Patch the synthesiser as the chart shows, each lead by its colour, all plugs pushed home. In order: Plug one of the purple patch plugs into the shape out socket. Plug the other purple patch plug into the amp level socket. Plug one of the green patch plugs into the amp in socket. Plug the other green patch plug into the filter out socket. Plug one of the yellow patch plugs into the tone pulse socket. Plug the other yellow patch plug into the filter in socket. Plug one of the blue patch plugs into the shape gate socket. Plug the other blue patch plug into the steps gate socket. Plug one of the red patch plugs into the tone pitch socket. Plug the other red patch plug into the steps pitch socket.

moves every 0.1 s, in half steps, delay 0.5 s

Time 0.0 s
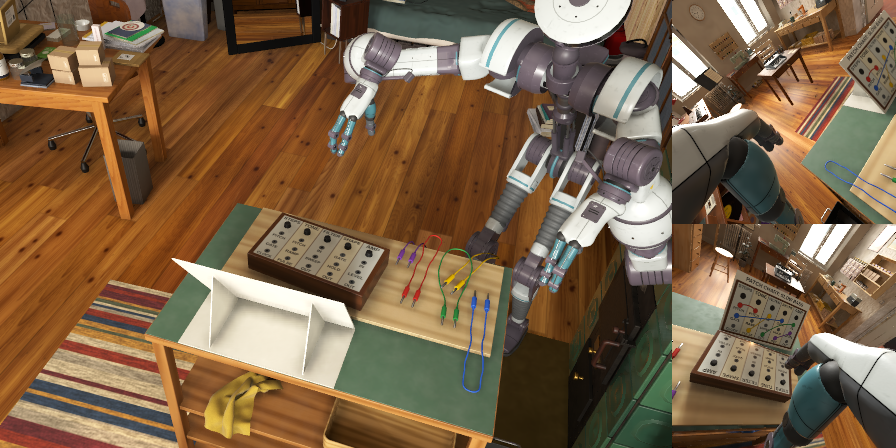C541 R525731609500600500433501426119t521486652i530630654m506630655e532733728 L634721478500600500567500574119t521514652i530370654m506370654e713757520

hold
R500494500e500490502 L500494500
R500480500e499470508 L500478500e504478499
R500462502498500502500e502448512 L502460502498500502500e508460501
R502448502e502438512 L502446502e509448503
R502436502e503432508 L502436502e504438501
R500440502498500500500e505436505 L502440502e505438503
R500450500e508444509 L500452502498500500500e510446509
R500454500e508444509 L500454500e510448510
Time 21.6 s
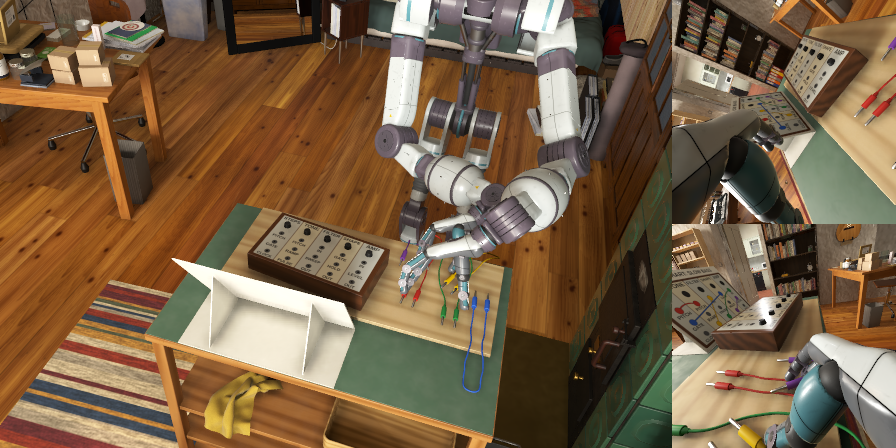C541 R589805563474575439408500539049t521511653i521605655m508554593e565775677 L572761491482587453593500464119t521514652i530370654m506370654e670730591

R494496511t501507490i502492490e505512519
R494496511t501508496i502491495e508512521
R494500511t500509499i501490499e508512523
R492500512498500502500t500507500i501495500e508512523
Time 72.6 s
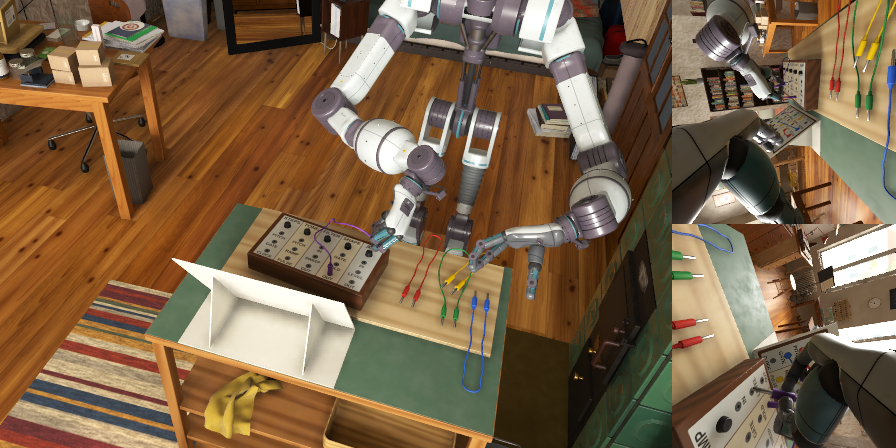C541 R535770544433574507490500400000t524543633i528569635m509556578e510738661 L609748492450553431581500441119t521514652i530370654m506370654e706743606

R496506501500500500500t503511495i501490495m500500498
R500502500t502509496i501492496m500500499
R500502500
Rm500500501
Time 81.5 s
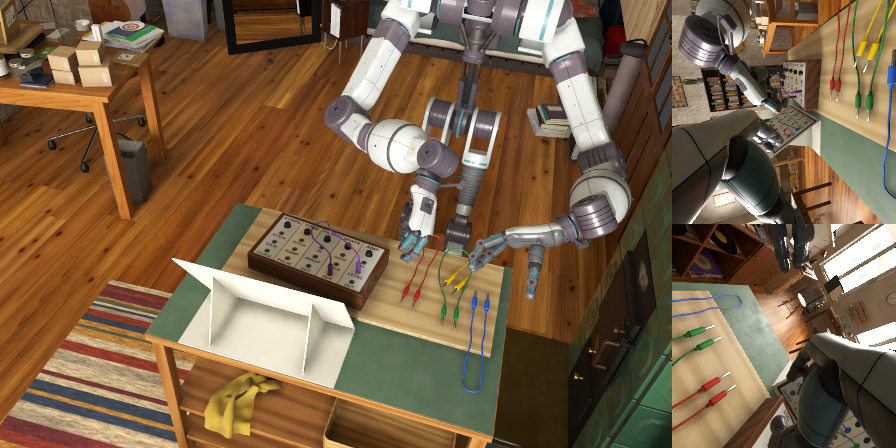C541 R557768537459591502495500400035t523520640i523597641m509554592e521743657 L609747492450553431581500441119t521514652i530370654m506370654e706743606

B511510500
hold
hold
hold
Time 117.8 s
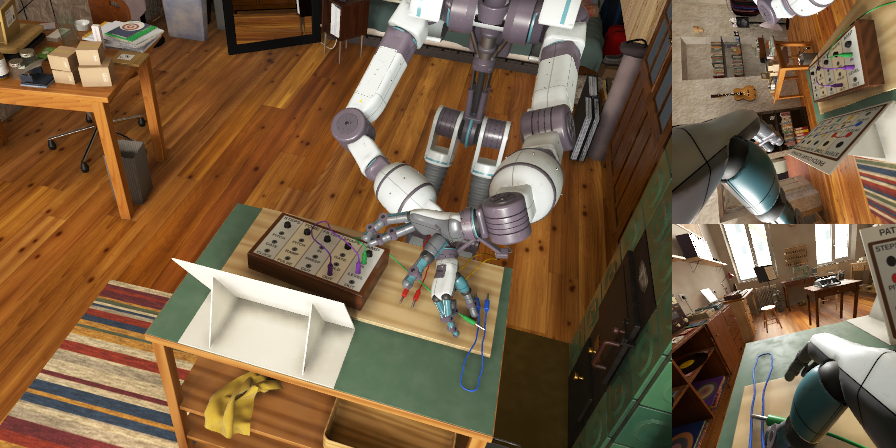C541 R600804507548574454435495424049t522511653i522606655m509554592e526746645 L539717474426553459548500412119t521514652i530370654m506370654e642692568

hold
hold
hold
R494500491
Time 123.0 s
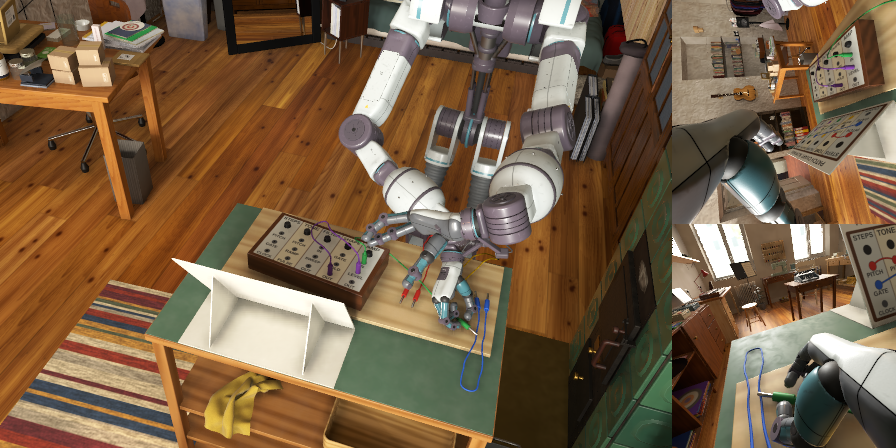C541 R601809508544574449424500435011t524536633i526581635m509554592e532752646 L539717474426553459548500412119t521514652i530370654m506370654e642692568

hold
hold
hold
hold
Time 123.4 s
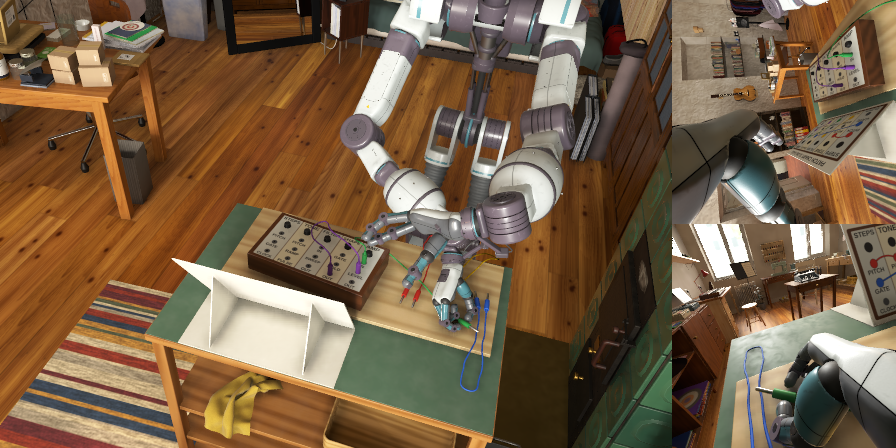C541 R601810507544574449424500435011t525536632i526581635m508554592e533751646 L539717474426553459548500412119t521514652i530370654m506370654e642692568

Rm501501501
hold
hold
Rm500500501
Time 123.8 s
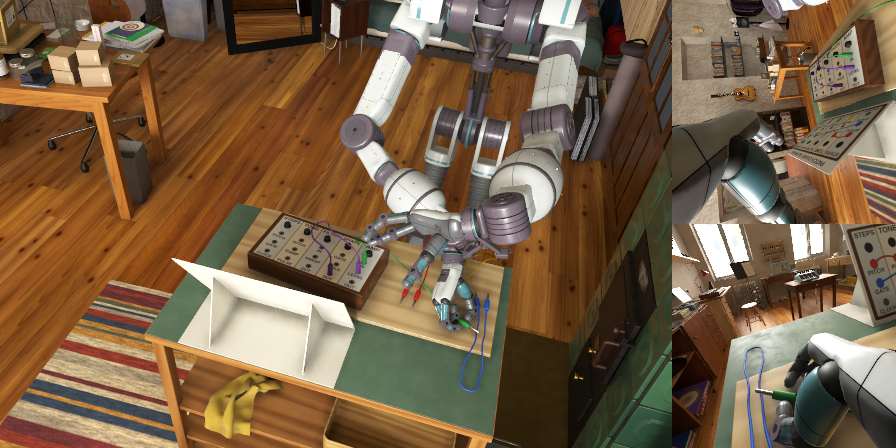C541 R601810507543575449424500435011t524536633i526581635m508554593e533751646 L539717474426553459548500412119t521514652i530370654m506370654e642692568

Rt500501501i500499501
Rt500504501i500496501m499500500
Rt500504500i500495500
Ri501495500
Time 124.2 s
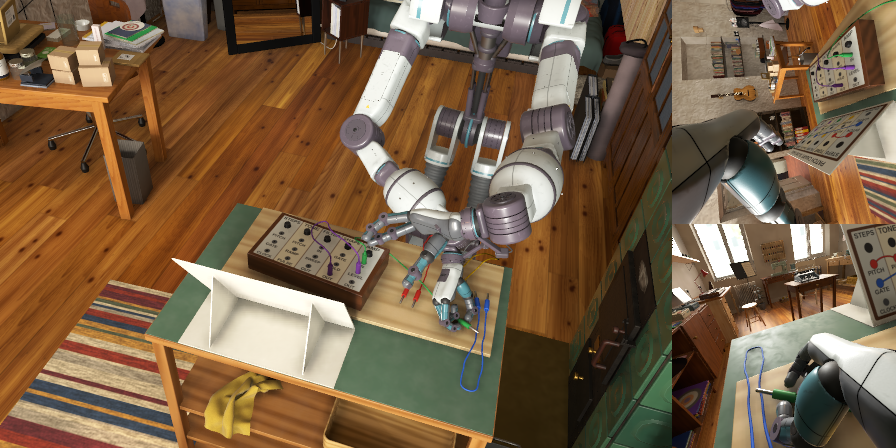C541 R601810507543574449424500435012t524536633i526581635m509555593e533751646 L539717474426553459548500412119t521514652i530370654m506370654e642692568

Rt500502500i501495500
Rt500502500i501495500
Rt499502500i500495500
Rt499504500i500495500
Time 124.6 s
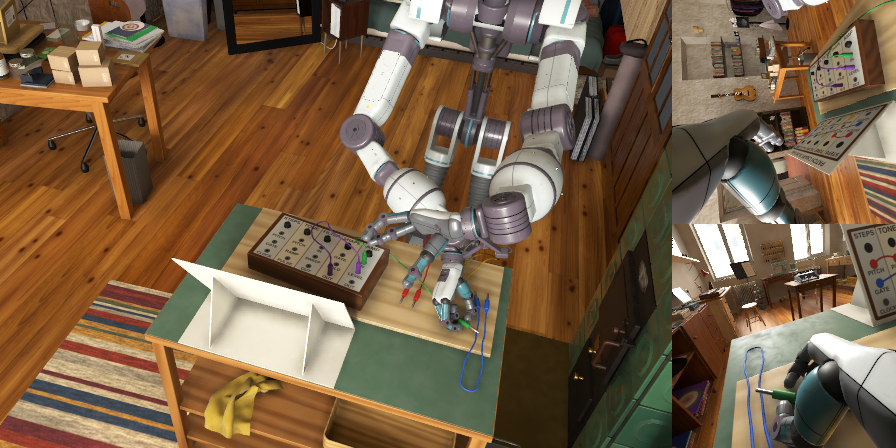C541 R601810507543574449424500435008t524538634i526579636m508555593e533751646 L539717474426553459548500412119t521514652i530370654m506370654e642692568

Rt500500499i500498499
Rt501504498i501496497m500500498
Rt501507497i502493496m501499496
Rt500508497i501492497
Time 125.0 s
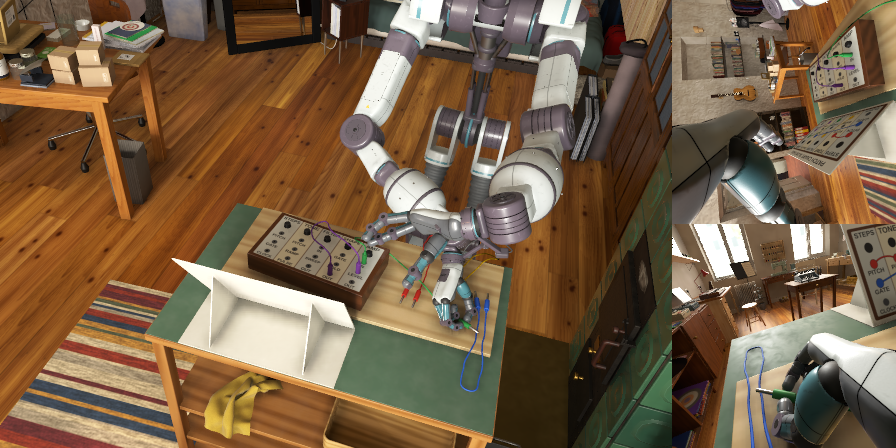C541 R601810507543574449424500435003t524540633i527573636m508555593e533751646 L539717474426553459548500412119t521514652i530370654m506370654e642692568

Ri501493497m500500496
Rt501507497m500500496
Rm500500496
Rm500500496
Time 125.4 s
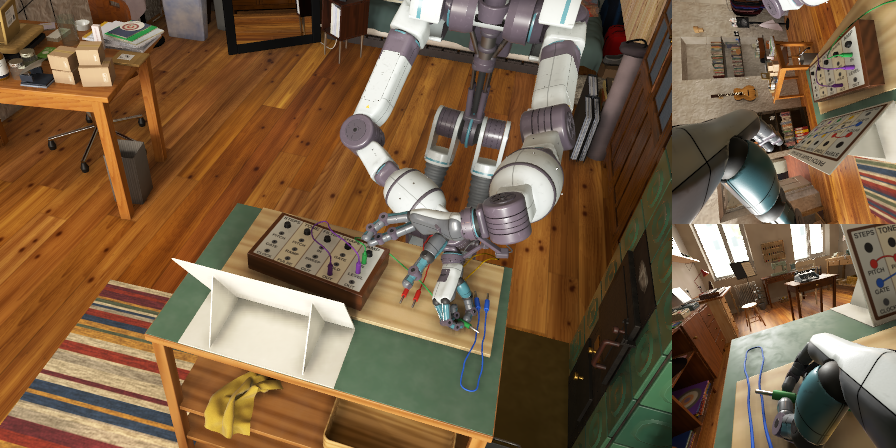C541 R601810507543575449424500435001t524541633i527571635m508555592e533751646 L539717474426553459548500412119t521514652i530370654m506370654e642692568

hold
R500496500t501509497i502492496m500500496
R500476502t502515493i503486492m500501497
R501450506t503520490i504482489
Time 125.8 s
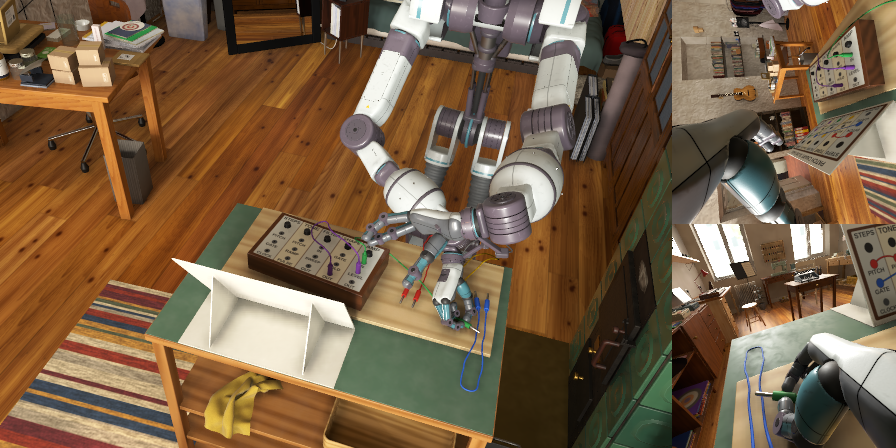C541 R601810507543574449424500435000t524542633i527570635m509554586e533751646 L539717474426553459548500412119t521514652i530370654m506370654e642692568

R498420511m500501498e469478497
R493400517i501483489e457466495
R483386521503496504500t504521489i504481488e444454493
R474384525507488507500m500500499e434442491
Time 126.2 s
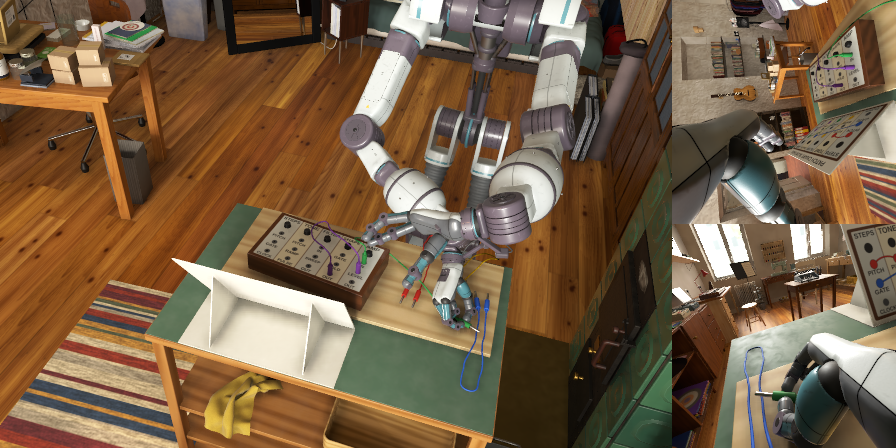C541 R601809507543575449424500435000t524542633i528569635m509554582e533751646 L539717474426553459548500412119t521514652i530370654m506370654e642692568

R464386526512478512500e421422491
R454390528517470515500e415404490
R442396530520462521500e412388493
R435408533521456527500
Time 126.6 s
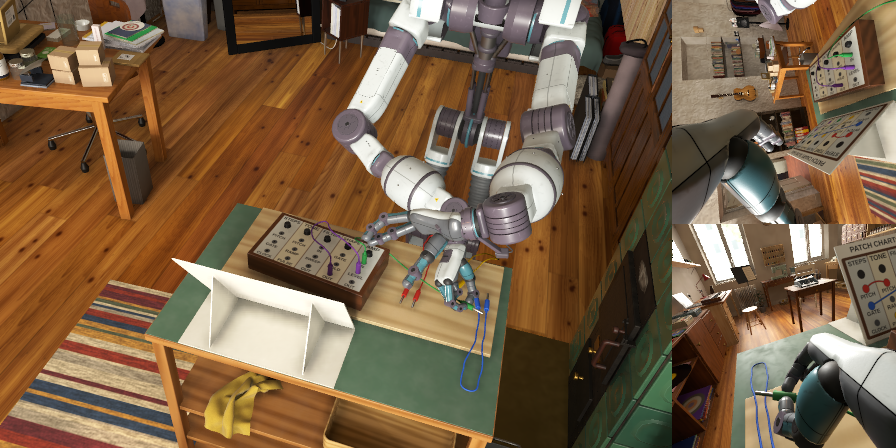C541 R600791510543574449424500435000t523543633i527569635m509556579e527747646 L539716474426553459548500412119t521514652i530370654m506370654e642692568

R432418532521452529500
R432428530519452531500
R432440528516452532500
R432450528512452533500e453412512
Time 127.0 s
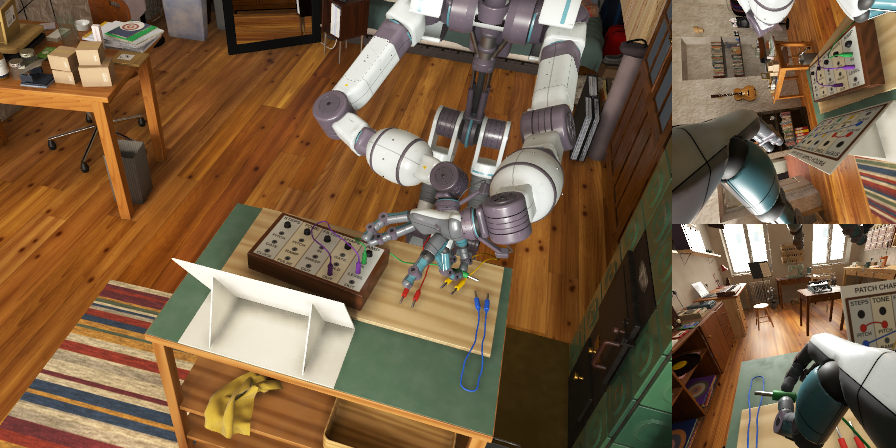C541 R591768516543582463435499424000t524543633i528569635m509556579e511732644 L539716474426553459548500412119t521514652i530370654m506370654e642692568

R431458526510452535500
R433462525506452535500
R433468523504452534500
R433474523500454535500
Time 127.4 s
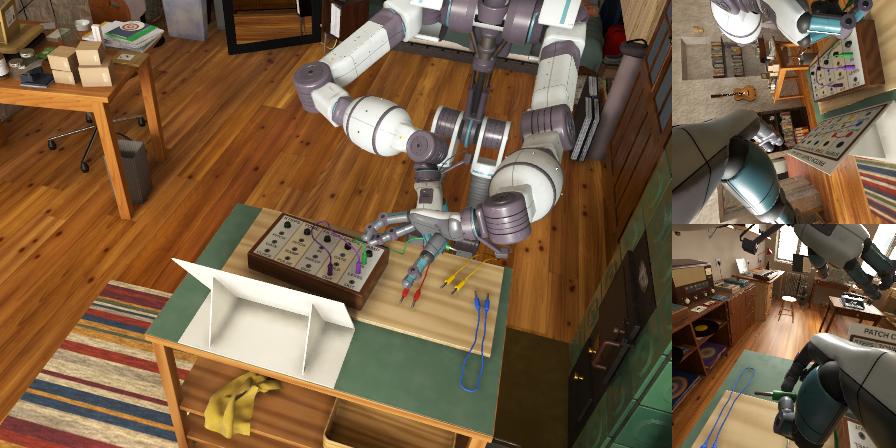C541 R577752524531594487464499407000t524543633i528569635m509556579e496710645 L539717474426553459548500412119t521514652i530370654m506370654e642692568

R433480523496454535500e469456532
R435486523493454534500t504519490i503482489e468462538
R433488522491454532500t504520490
R435494523489454530500t504519490
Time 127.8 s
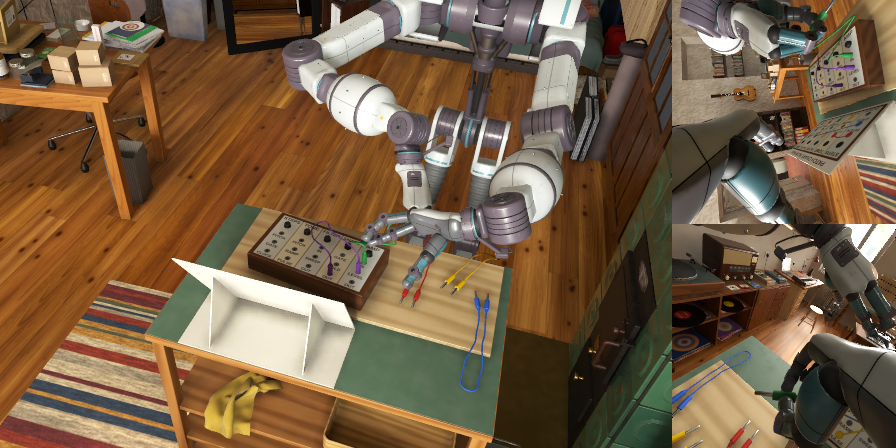C541 R562744531509600499499499400000t524543633i528569635m509556579e487694649 L539717474426553459548500412119t521514652i530370654m506370654e642693568

R435498523485454531500t504520490
R435502521483454529500t504521489i504481488
R432506520480454526500e465490567
R432512520478454524500e466494573
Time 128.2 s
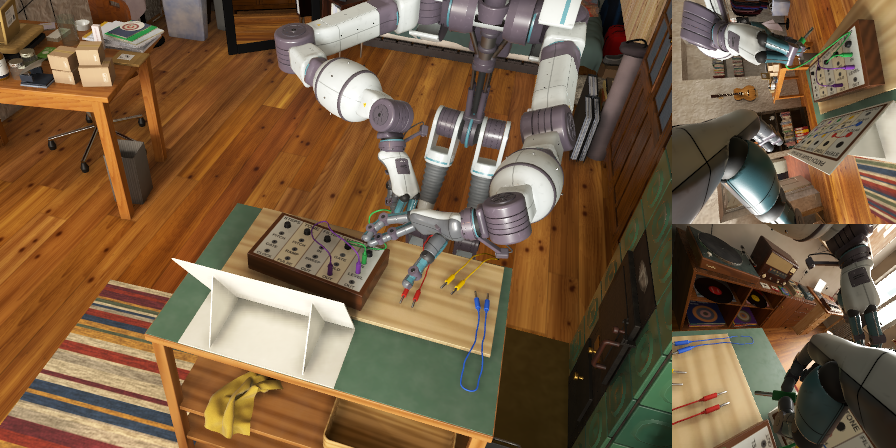C541 R547740536484599494533499405000t524543633i528569635m509556579e480685656 L539717474426553459548500412119t521514652i530370654m506370654e642692568

R430518520473454523500e468500576
R434522517473456521500
R442526514476460516500
R449526511480466512500e484494547
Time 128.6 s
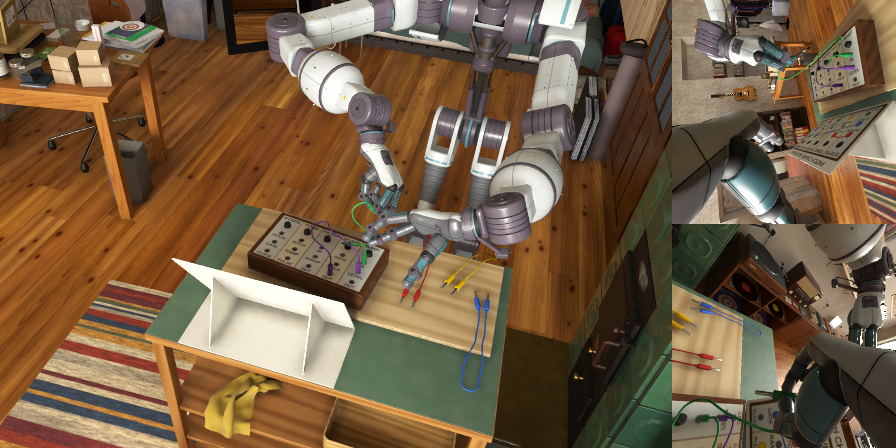C541 R532739540468591474563500422000t524543633i527569636m509556579e473683667 L539717474426553459548500412119t521514652i530370654m506370654e642692568

R453526508479470510500e489496540
R456528505481472507500e492516536
R460532505483474507500t503517491i503484490e497548533
R462536502483474507500i503484491e503572532
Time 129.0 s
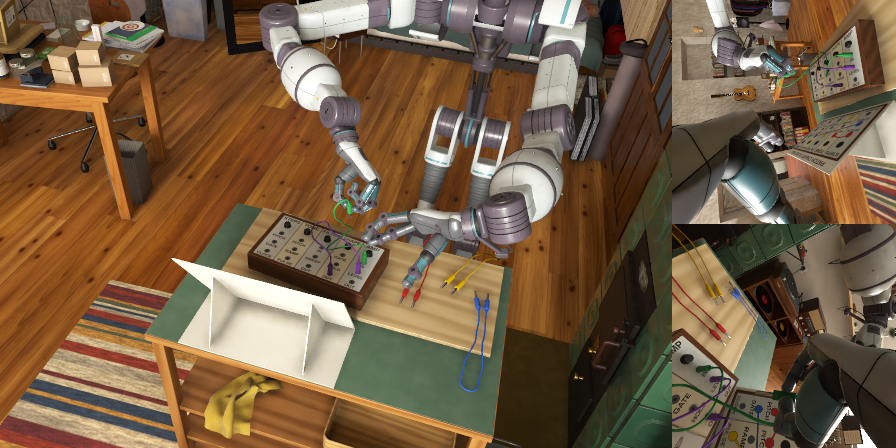C541 R518743543467578447585500447000t524543633i527569636m509556579e467682683 L539717474426553459548500412119t521514652i530370654m506370654e642692568

R460538501481476505500t504516492i503485491
R457548497480476503500t503517491i501483490
R457566495482476503500t504519490i503482489
R460572491482478503500t504521489i504481488
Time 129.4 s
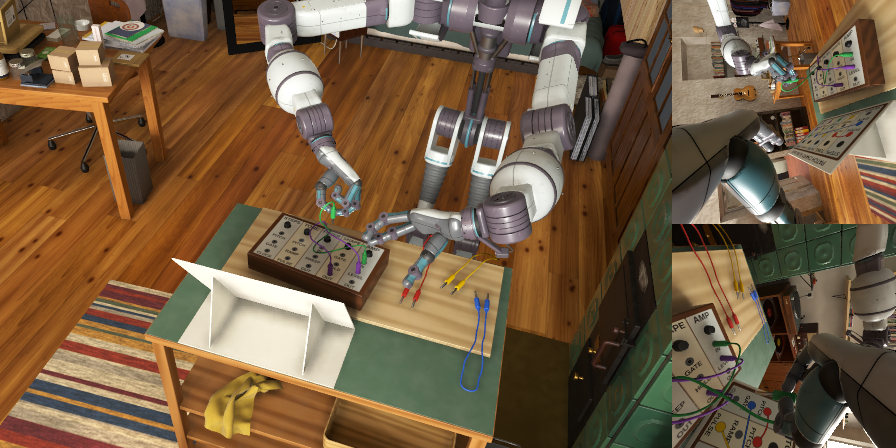C541 R509748544475568431594500466000t524543633i527569636m509556579e465683692 L539716474426553459548500412119t521514652i530370654m506370654e642692568

R469572485488486502500
R481568485t504520489
R492550487t503518491i503483490
R496532490
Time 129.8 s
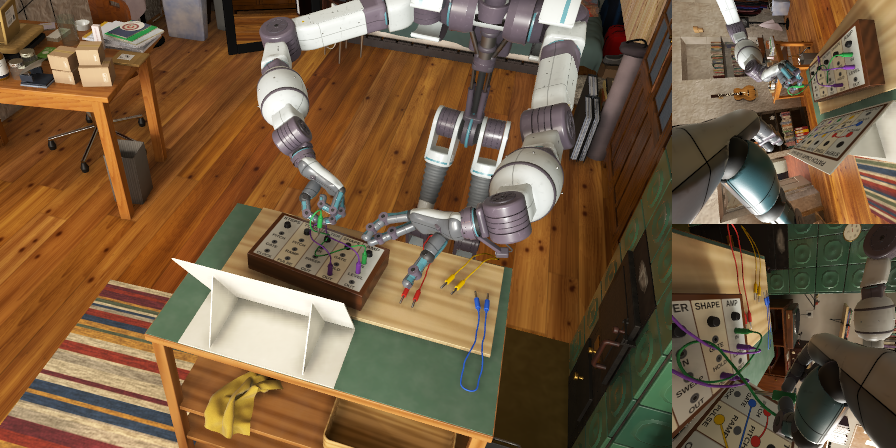C541 R501757544487557419599500484000t524543633i527569636m509556579e466699698 L539717474426553459548500412119t521514652i530370654m506370654e642692568

hold
Rt502514493i501486492m500501499
Rt502510495i500490494
Ri502490495
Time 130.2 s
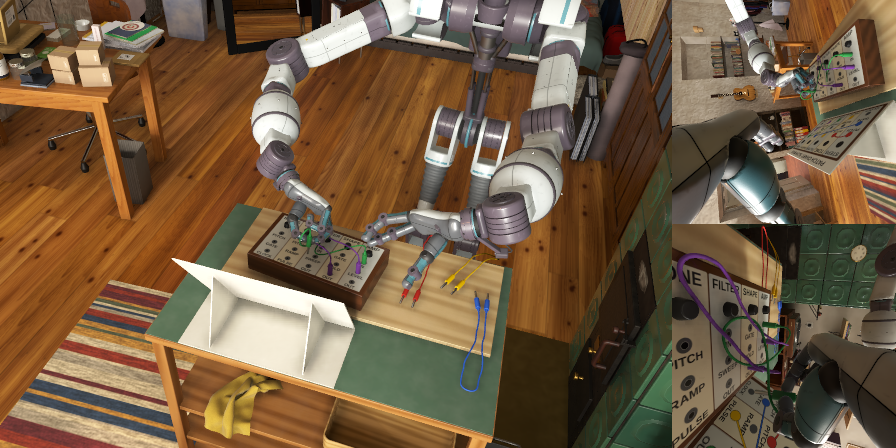C541 R495771541494552415600499493000t524543633i528569636m509556579e472716696 L539717474426553459548500412119t521514652i530370654m506370654e642692568

hold
R500506502500500498500
R501520506503500491500
R501530506506500487500
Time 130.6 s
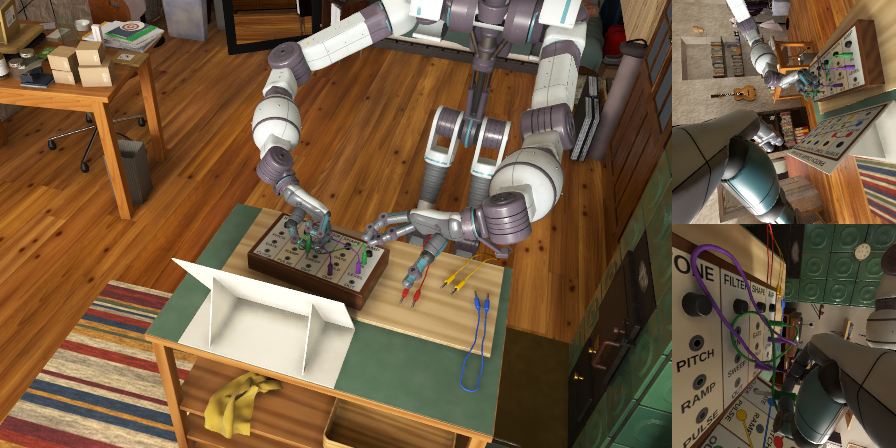C541 R495774540493552415600500492000t524543633i527569636m509556578e473718695 L539717474426553459548500412119t521514652i530370654m506370654e642692568

R499530504502500489500
R498524502
R500514500
R502504500
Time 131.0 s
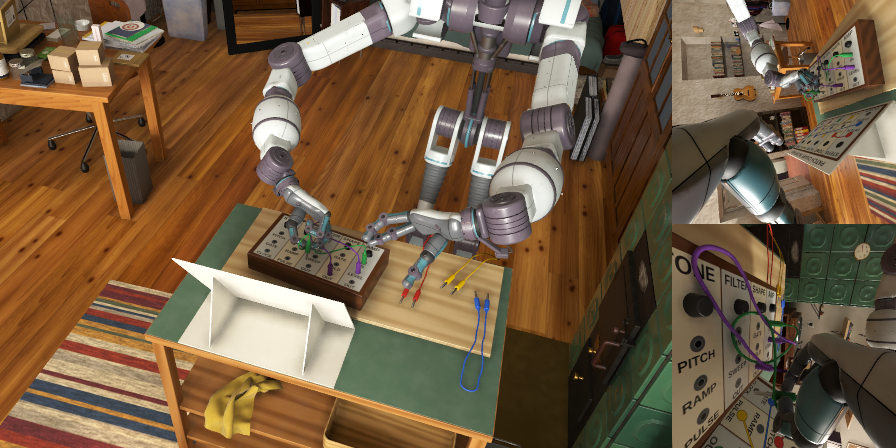C541 R495775540494552415600499492000t524543633i528570636m509557578e474719695 L539717474426553459548500412119t521514652i530370654m506370654e642692568

Re496492499
hold
hold
R500500500502500500500
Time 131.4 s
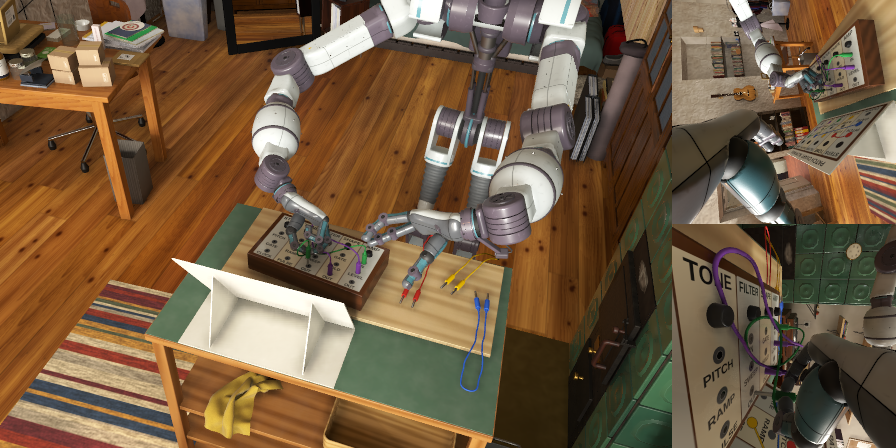C541 R495780541497554416599493492000t524543633i528570636m509557578e476723695 L539717474426553459548500412119t521514652i530370654m506370654e642692568

hold
hold
hold
hold
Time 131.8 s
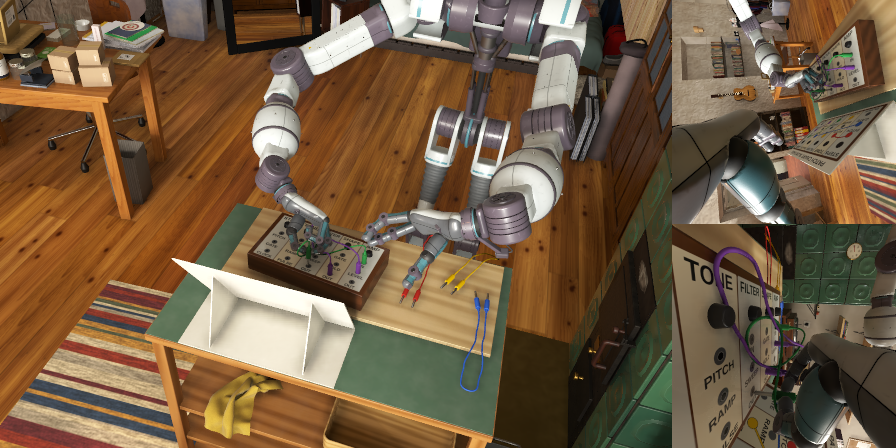C541 R495781541497553416599493492000t524543633i528570636m509557578e476723695 L539717474426553459548500412119t521514652i530370654m506370654e642692568

R500500498497500496500
R500502498497500494500
R500506500497500496500
R500504500
R500506500
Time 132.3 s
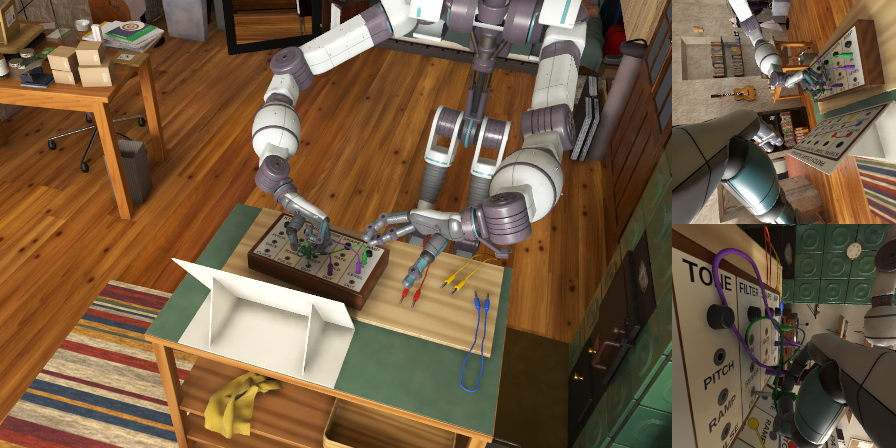C541 R495781541497554416599493492000t524543633i528570636m509557578e475722695 L539717474426553459548500412119t521514652i530370654m506370654e642692568

R500508500
R500510500
R500508500
hold
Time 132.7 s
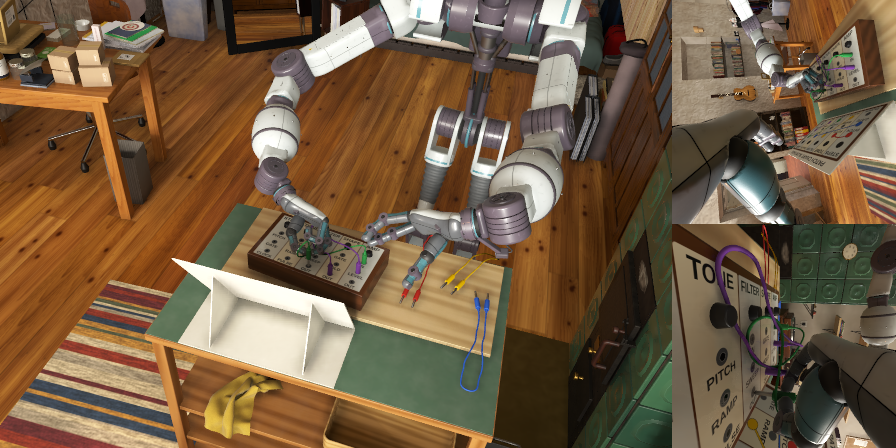C541 R495781541499553415599490492000t524543633i528570636m509557578e476724695 L539717474426553459548500412119t521514652i530370654m506370654e642692568

R500502500
hold
hold
R500502500
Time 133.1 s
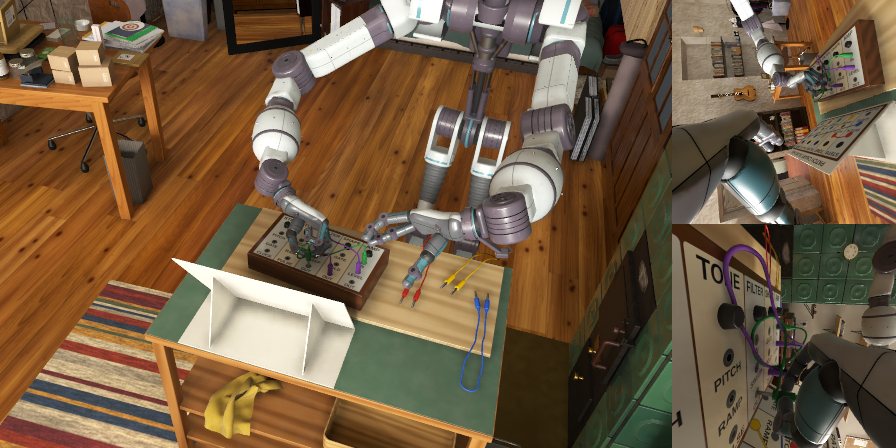C541 R495783541499553415599490492000t524543633i528570636m509557578e477725695 L539717474426553459548500412119t521514652i530370654m506370654e642692568

R500510500
R500516500
R500518500t501511495i501489494m500499501
R500520500t502513494i502487493
R500522498t502515493i502485492
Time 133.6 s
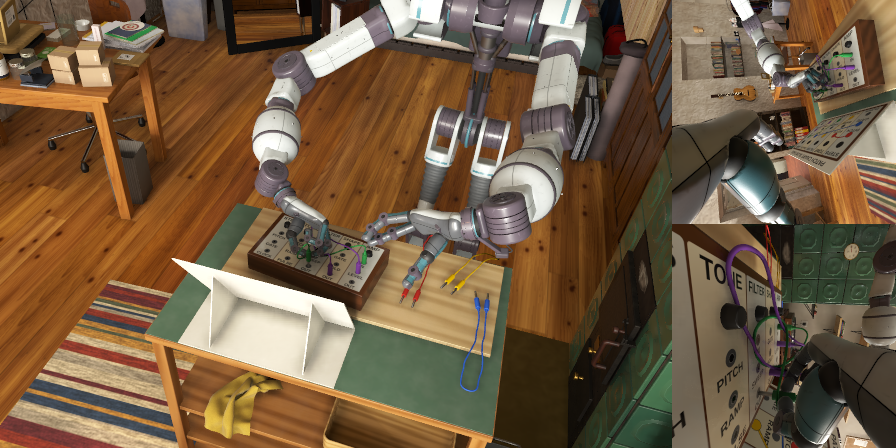C541 R495783541499553415599490492000t524543633i528570636m509557578e477726694 L539717474426553459548500412119t521514652i530370654m506370654e642692568

R500520498t503517491i503483490
R500524500t504519490i501481488
R500528498500500500500t506520490i501480487
R499528496t507520490
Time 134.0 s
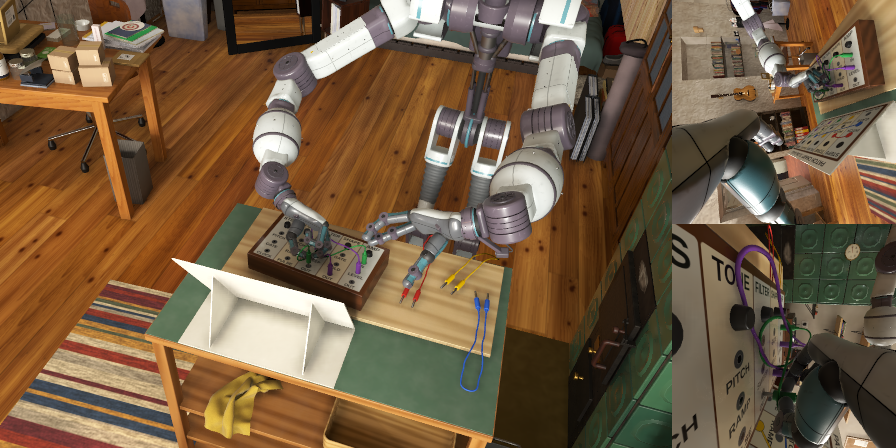C541 R495786541499553415599490492000t523543633i528570636m509556578e478727694 L539717474426553459548500412119t521514652i530370654m506370654e642692568

R500530498502500500500
hold
hold
hold
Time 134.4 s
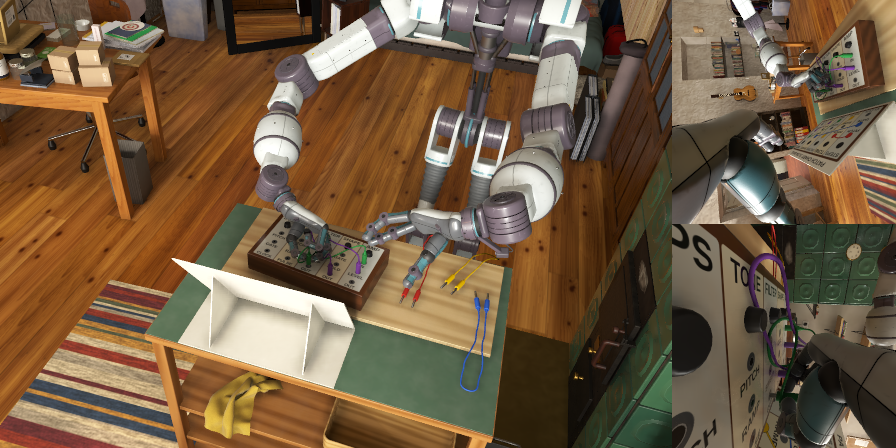C541 R495788541499552415599490492000t520544632i527570636m509556579e479728694 L539717474426553459548500412119t521514652i530370654m506370654e642692568

hold
R502506498t506518491i504481488
R502502498t504506499i501495497m500499505
Rt503487506i498516504m500498509e504508501
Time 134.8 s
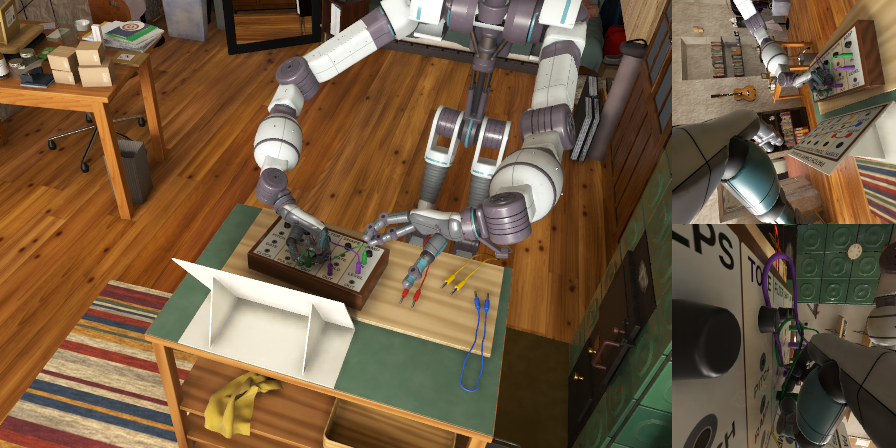C541 R495790541499553415599489492000t520544632i527570636m509556579e480730693 L539717474426553459548500412119t521514652i530370654m506370654e642692568

R500500500t501480506i496526505m500500508
R500484512t499478506i495528505m500500508e497504519
R499462531t499481503i497520501m500500506e482486538
R500446551508500501500t500491501i498512500
R502434562518498501500t501498500m500500502
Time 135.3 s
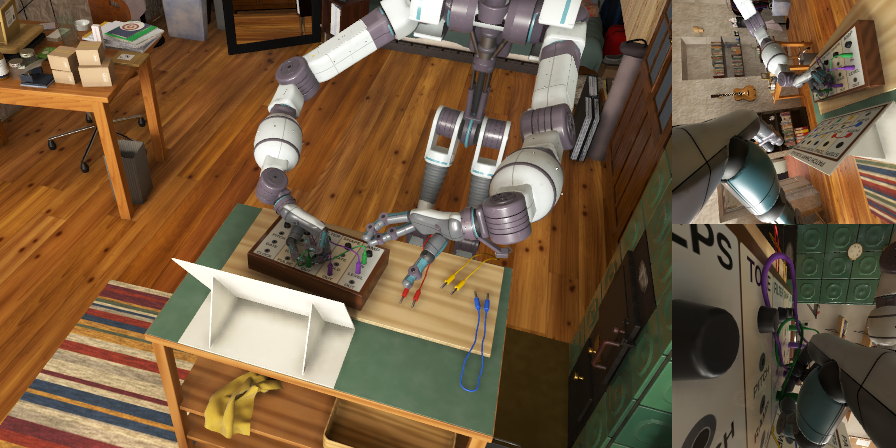C541 R495790541499553415599490492000t521544633i527570636m509555580e480730693 L539717474426553459548500412119t521514652i530370654m506370654e642692568

R505440564535496502500i500497500
R506454562547496504500t501502500i501493500
R505460556554496505500i501493500
R505462554554496505500e478422479
